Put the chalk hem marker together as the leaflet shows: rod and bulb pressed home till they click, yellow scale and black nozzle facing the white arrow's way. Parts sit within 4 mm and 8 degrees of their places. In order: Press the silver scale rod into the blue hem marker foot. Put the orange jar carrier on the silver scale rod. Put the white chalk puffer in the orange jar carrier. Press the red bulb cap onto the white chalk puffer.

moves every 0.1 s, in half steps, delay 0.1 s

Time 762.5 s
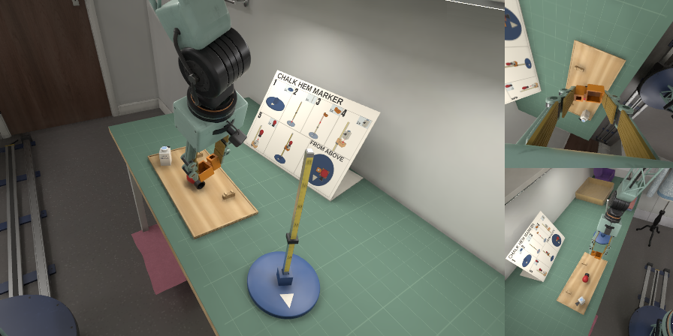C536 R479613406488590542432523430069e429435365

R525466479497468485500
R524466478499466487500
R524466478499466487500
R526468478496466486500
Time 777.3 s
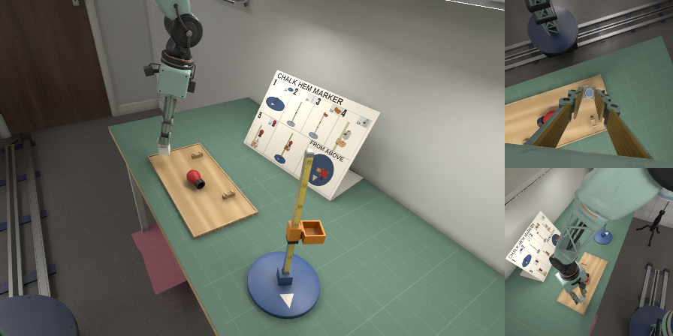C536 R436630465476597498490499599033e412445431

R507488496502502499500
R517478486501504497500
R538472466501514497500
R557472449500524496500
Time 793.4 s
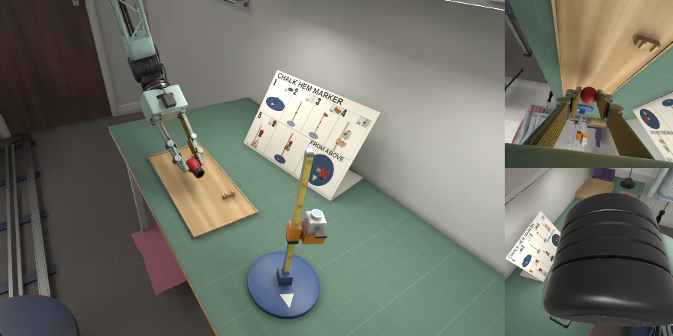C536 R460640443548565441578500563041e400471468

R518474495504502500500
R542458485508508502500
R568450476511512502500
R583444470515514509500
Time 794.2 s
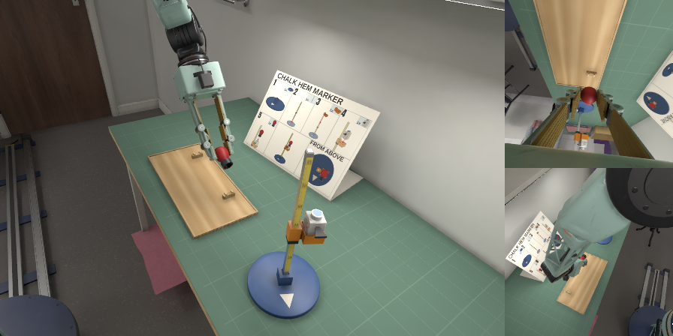C536 R488619434530582452585500553041e413449435

R589440471533494510500
R588440470532492505500
R586440471530488502500
R584442465524488501500
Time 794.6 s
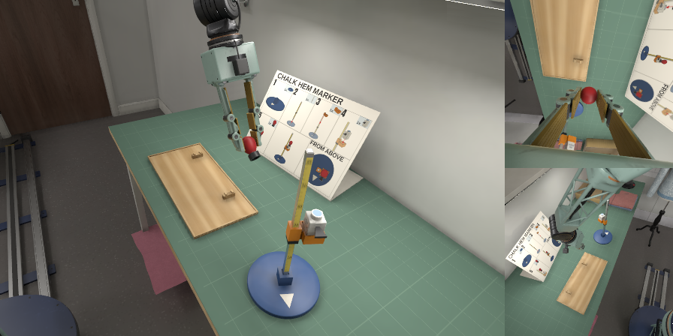C536 R507606427526593474582493557041e417438412

R583442459519488500500
R578446447516488502500
R572448435510490505500
R562456422507490507500
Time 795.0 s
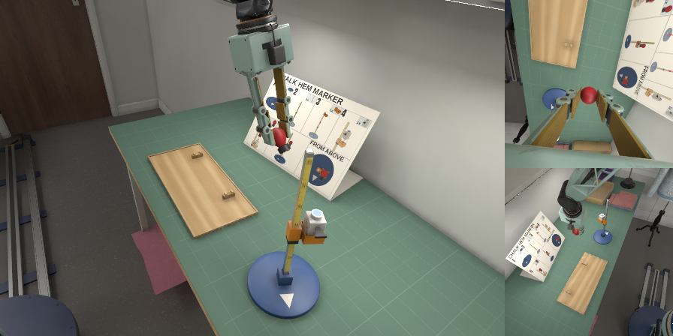C536 R524593416525596487577489562041e421434395

R552464414504492514500
R541468405504492521500
R534474402506492527500
R528478406509492532500
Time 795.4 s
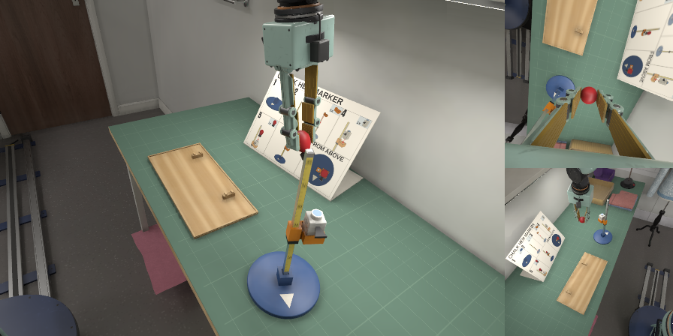C536 R534586396510599492574497567041e429438380

R522482417513492535500
R519486426514490534500
R516488433518490531500
R515490438522490531500
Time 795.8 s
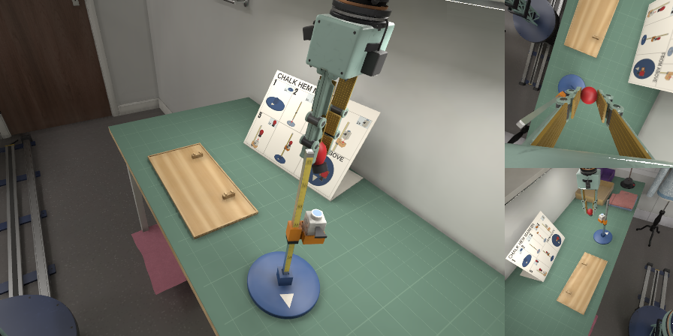C536 R539581379487599504568506573041e442450366

R514490441524488530500
R514490441527486528500
R512492437528488525500
R506508427528490525500
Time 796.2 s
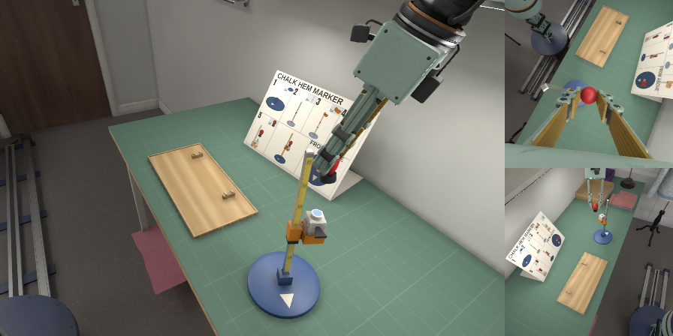C536 R543578366468593519559504580041e456470352

R496526424525492524500
R485540448516496521500
R478544476507498515500
R481534496501500509500
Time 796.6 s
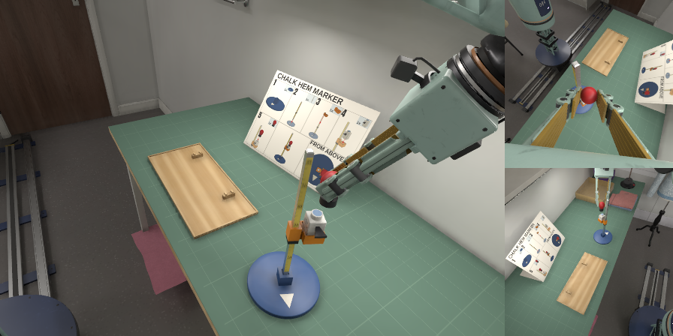C536 R541584354455584530556500583041e464487340

R490518499498500504500
R496508500
hold
hold
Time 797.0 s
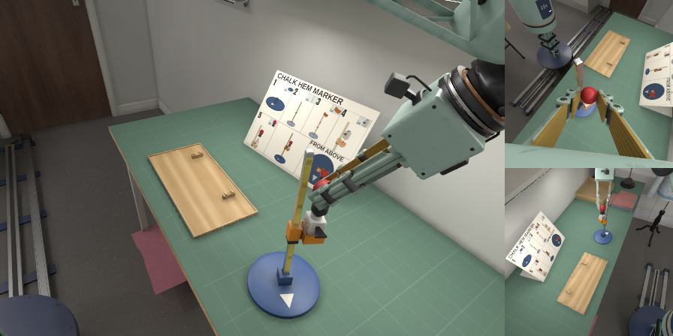C536 R539587354454584530556502583041e464488340

hold
R498502501
R497506502
R497508502
R498508501
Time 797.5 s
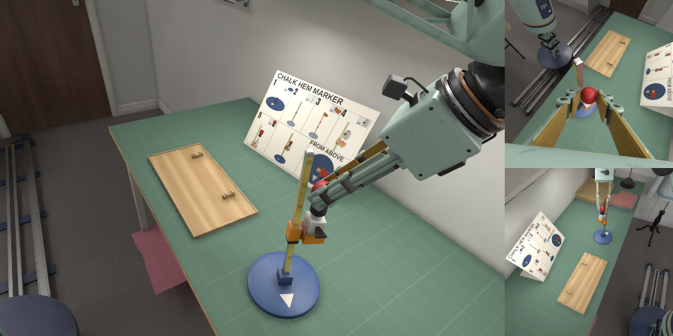C536 R539588354454584530556502583041e464488340

R500508500
R500510500
R500510500
R500510500
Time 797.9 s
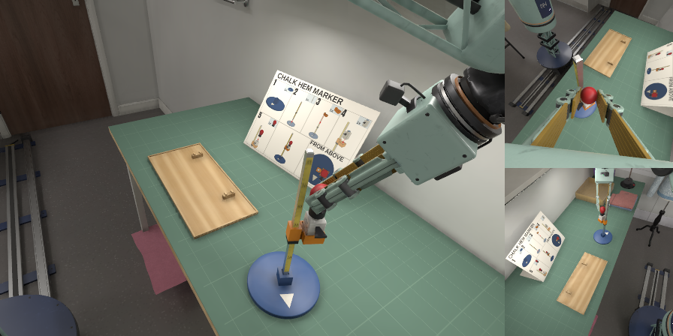C536 R539590354454584530556502583041e464489340

R500508500
hold
hold
hold
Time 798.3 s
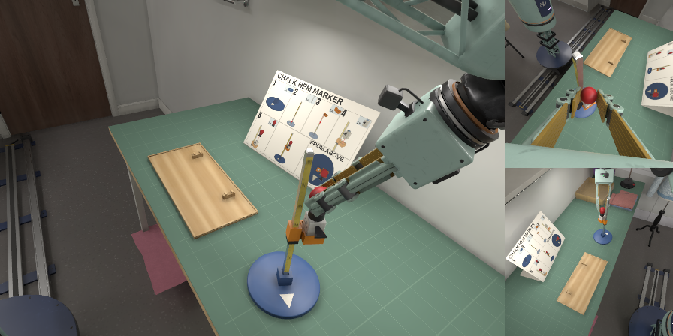C536 R539591354454584530556502583041e464489340

R500504500
R500508500501500502500
R500512500
R499514498
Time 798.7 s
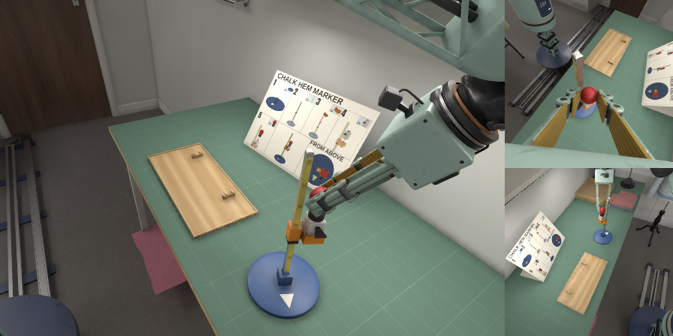C536 R539592354453583530556502583041e465490340

R499516498
R500518500
hold
R498516501
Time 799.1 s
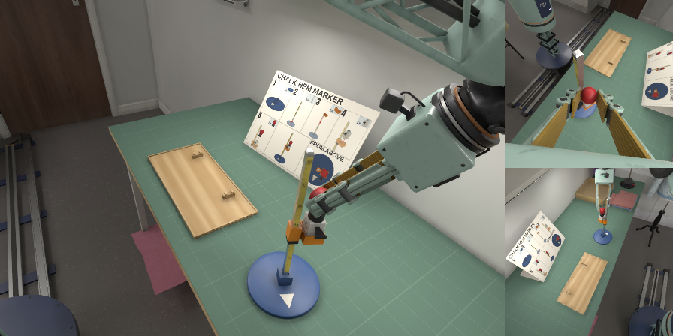C536 R539592354453583530556502583041e465492340

R497510499
R498504501
R498502501
hold
